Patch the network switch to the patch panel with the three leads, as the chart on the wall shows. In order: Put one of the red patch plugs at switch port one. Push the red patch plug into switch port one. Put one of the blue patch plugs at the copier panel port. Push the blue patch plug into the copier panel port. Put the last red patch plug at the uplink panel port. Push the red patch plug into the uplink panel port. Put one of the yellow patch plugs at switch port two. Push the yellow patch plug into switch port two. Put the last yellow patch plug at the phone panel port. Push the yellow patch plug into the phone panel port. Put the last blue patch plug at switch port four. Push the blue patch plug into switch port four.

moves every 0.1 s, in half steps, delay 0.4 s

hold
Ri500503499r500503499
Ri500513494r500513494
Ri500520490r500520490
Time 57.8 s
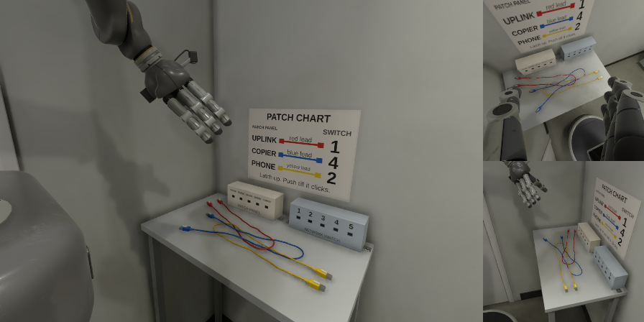C514 R475510398557577529545501411152t500408676i530590678m500590678r470590678e444398299

Ri500528482r500528482
Ri500522485r500522485
Ri500515489r500515489
Ri500507494r500507494
hold
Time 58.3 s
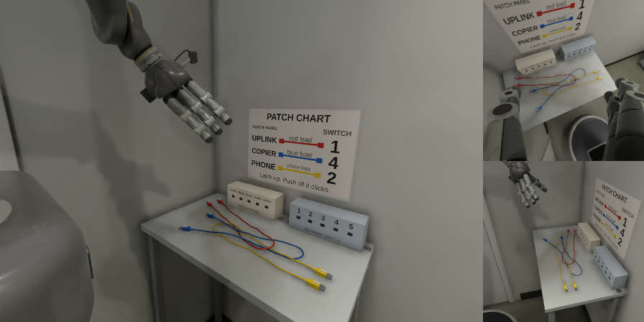C514 R475510398557577529545501411152t500408676i530605671m500590678r470605671e444398299

Rt500501500m500499500
R504498505501496496500t500509500m500491500
R507496513502490491500t500512500m500488500
R511496521502486484500t500511500m500489500
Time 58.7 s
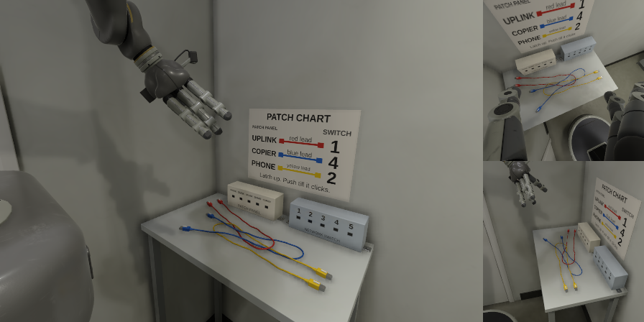C514 R475510398557577529545501411152t500407676i530623659m500590678r470623659e444398299

R515494529503480477500t500509499m500490499
R516492535502476474500t500508499m500489499
R515490537502476474500t500507500m500489500
R513490535504476472500t500506500m500488500
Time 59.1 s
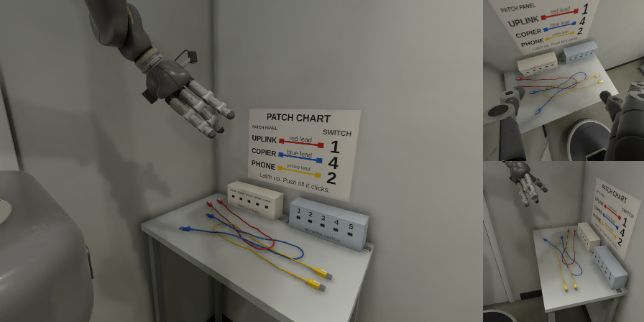C514 R476510401559574533549499413140t500417677i530620661m500580679r470620661e444398299

R511490534504474472500t500507500m500488500
R509490535502474474500t500508500m500488500
R506490535502474474500t500508500m500488500
R503492535502474474500t500509500m500488499
